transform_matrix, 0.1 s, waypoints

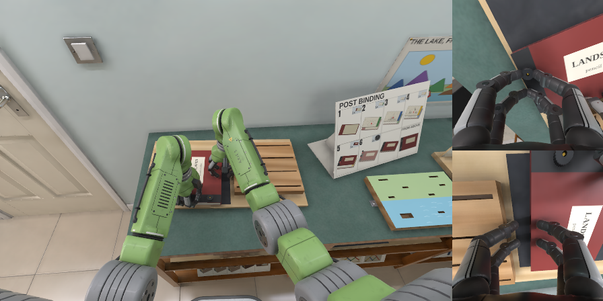R 565 -3 50, 1 6 -100, 2 100 6, 29, tips 18 -22 147, 18 22 146, -18 23 146, -18 -22 146. L 452 108 52, -3 -6 -100, 91 -42 0, 14, tips 20 15 145, 18 -15 145, -18 -5 145, -18 4 146. Base. Camera 106 -2 732, 63 -2 -77, -2 -100 0
right matrix: -1.000 0.019 0.005 0.565 0.020 0.998 0.063 -0.003 -0.004 0.063 -0.998 0.050; gripper: 0.029; thumb: 0.018 -0.022 0.147; index: 0.018 0.022 0.146; middle: -0.018 0.023 0.146; ring: -0.018 -0.022 0.146
left matrix: 0.422 0.906 -0.026 0.452 0.904 -0.423 -0.064 0.108 -0.069 0.004 -0.998 0.052; gripper: 0.014; thumb: 0.020 0.015 0.145; index: 0.018 -0.015 0.145; middle: -0.018 -0.005 0.145; ring: -0.018 0.004 0.146
base: 0.000 0.000 0.000

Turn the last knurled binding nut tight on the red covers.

right matrix: -1.000 0.023 -0.001 0.562 0.023 0.999 0.039 -0.005 0.001 0.039 -0.999 0.034; gripper: 0.036; thumb: 0.018 -0.021 0.146; index: 0.018 0.030 0.149; middle: -0.018 0.029 0.149; ring: -0.018 -0.021 0.147
left matrix: 0.515 0.856 -0.033 0.451 0.854 -0.516 -0.061 0.109 -0.069 0.003 -0.998 0.052; gripper: 0.000; thumb: 0.018 -0.015 0.127; index: 0.020 0.028 0.115; middle: -0.018 0.036 0.112; ring: -0.018 -0.039 0.110
